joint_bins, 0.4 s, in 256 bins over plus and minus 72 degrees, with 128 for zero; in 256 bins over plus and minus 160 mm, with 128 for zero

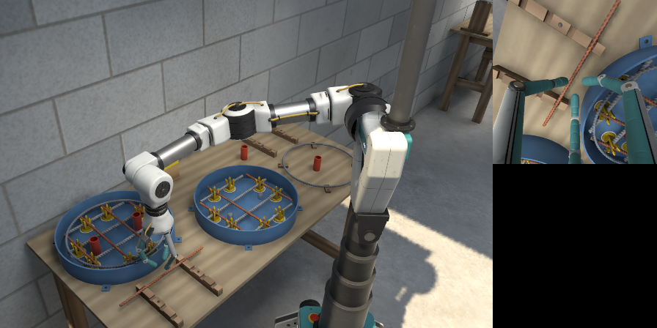R joints 84 -4 -88 47 -97 86 -90, 608 155 70, 0 0 -100, 77 -64 0, 28, tips 0 -20 200, 17 10 199, -17 10 199. Torso joints 370. Base. Camera 354 1060 1073, 2 -82 -57, -100 -5 4

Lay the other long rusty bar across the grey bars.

123 126 125 124 126 122 127 41 128 128 128 128 128 128 128 128 128 128 128 128 128
